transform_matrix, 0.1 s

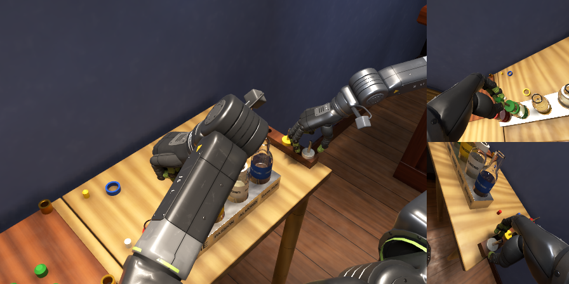R 439 -103 55, 0 0 -100, 67 74 0, 45, tips 15 17 124, 24 77 126, 6 77 126, -10 40 66, -21 39 59. L 391 311 243, 6 -1 -100, -92 -39 -5, 4, tips 15 -36 124, 24 -55 125, 6 -56 125, -10 -43 56, -22 -42 51. Base. Camera -27 530 775, 60 -41 -69, -56 -83 0
right matrix: -0.742 0.670 -0.004 0.439 0.670 0.742 0.001 -0.103 0.004 -0.001 -1.000 0.055; gripper: 0.045; thumb: 0.015 0.017 0.124; index: 0.024 0.077 0.126; middle: 0.006 0.077 0.126; ring: -0.010 0.040 0.066; little: -0.021 0.039 0.059
left matrix: 0.390 -0.919 0.056 0.391 -0.920 -0.391 -0.006 0.311 0.027 -0.049 -0.998 0.243; gripper: 0.004; thumb: 0.015 -0.036 0.124; index: 0.024 -0.055 0.125; middle: 0.006 -0.056 0.125; ring: -0.010 -0.043 0.056; little: -0.022 -0.042 0.051
base: 0.000 0.000 0.000

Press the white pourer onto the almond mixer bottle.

right matrix: -0.742 0.670 -0.003 0.439 0.670 0.742 0.001 -0.103 0.003 -0.001 -1.000 0.050; thumb: 0.015 0.016 0.124
left matrix: 0.390 -0.919 0.056 0.391 -0.920 -0.391 -0.006 0.311 0.027 -0.049 -0.998 0.238; gripper: 0.000; thumb: 0.018 -0.053 0.118; index: 0.021 -0.044 0.121; middle: 0.006 -0.048 0.121; ring: -0.011 -0.042 0.056; little: -0.021 -0.042 0.051
